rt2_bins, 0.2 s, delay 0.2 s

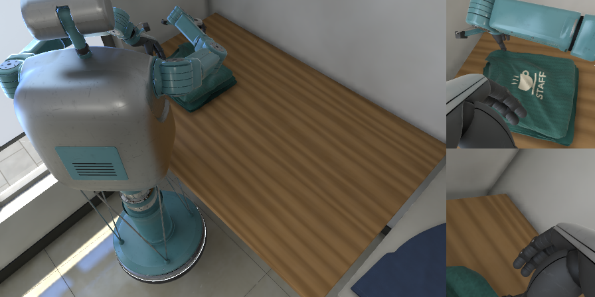R 672 -212 887, 6 -4 -100, 87 -50 7, 38, tips 15 21 125, 21 74 125, 4 73 125. L 320 -123 1042, -34 -38 -86, -94 8 34, 50, tips 15 -14 124, 21 -79 125, 4 -79 125. Base. Camera -694 -447 1888, 59 7 -80, 4 -100 -6

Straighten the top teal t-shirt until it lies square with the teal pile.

0 126 127 138 130 131 130 153 128 128 128 128 128 128 128 128 128 128 128 128 128 128 128 122 128 128 128 128 128 128 128 128 128 128 128 128
